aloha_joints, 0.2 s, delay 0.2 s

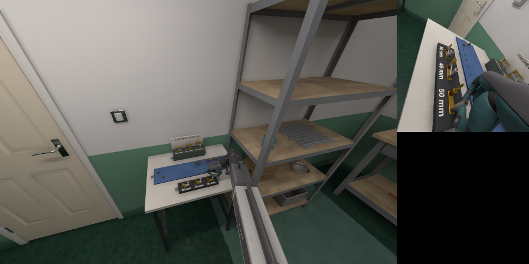R joints -2 87 107 36 -77 -78, 649 135 49, 1 -1 -100, 25 97 -1, 0, tips 18 36 104, 19 59 104, 7 33 76, -8 29 70, -17 31 61. Torso joints 581. Base. Camera 43 179 783, 84 8 -53, 9 -100 0
[-0.042, 1.517, 0.107, 0.624, -1.347, -1.369, 0.00, 0.018, 0.036, 0.104, 0.019, 0.059, 0.104, 0.007, 0.033, 0.076, -0.008, 0.029, 0.070, -0.017, 0.031, 0.061, 0.581, 0.000, 0.000, 0.000]

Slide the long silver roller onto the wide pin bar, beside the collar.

[-0.042, 1.518, 0.107, 0.624, -1.348, -1.369, 0.00, 0.018, 0.035, 0.104, 0.019, 0.061, 0.104, 0.007, 0.033, 0.076, -0.008, 0.029, 0.069, -0.016, 0.031, 0.061, 0.581, 0.000, 0.000, 0.000]
